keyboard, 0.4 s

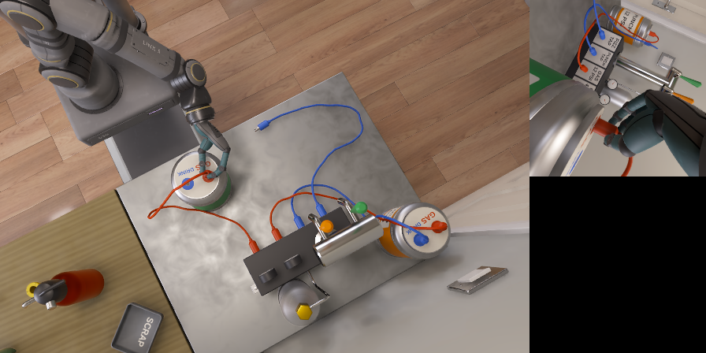R -131 918 169, -33 40 -85, 92 -5 -38, 10, tips 11 27 104, 18 51 106, 1 48 105. Base. Camera 1146, 0 99 17, 100 0 0

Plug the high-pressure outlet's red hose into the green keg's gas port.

> f3 w1 x10 index 0 -1 -1 middle 0 -1 1
